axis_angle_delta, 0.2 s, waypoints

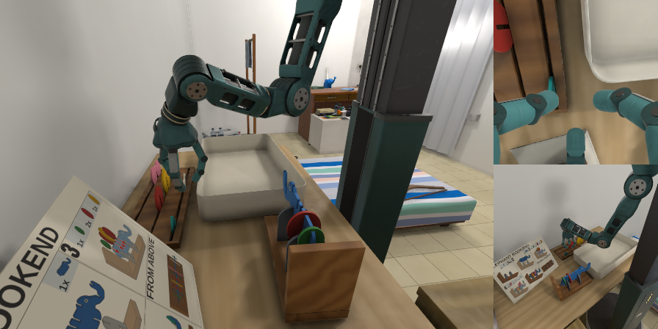R 425 214 143, -2 0 -100, -92 40 1, 38, tips 0 -27 152, 24 14 153, -23 13 153. Base. Camera 230 681 404, 8 -90 -42, -100 -7 -2

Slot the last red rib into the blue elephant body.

position: 4.6 -2.3 -0.8; rotation: -0.02 -0.07 -1.00 10.4; gripper: 3.8; thumb: 0.0 0.0 0.0; index: 0.0 0.0 0.0; middle: 0.0 0.0 0.0
base: 0.0 0.0 0.0
